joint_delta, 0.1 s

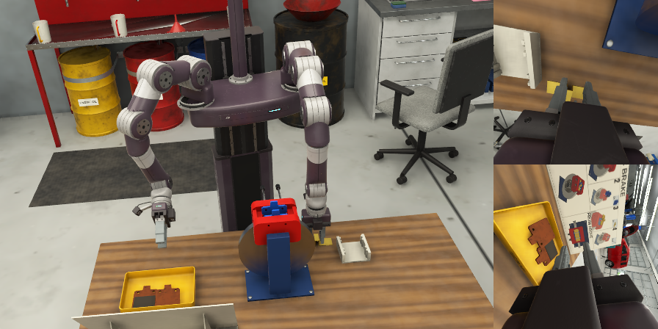R joints 55 74 51 75 -41 -80 -104, 379 -391 178, 89 -15 -42, 41 -8 91, 29. L joints -8 86 19 79 -2 -4 0, 384 140 56, 1 0 -100, -18 -98 0, 33. Torso joints 930. Base. Camera 1743 -353 1311, -83 16 -54, 23 97 -6

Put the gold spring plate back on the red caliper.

L514483535536514446457500 B500500500
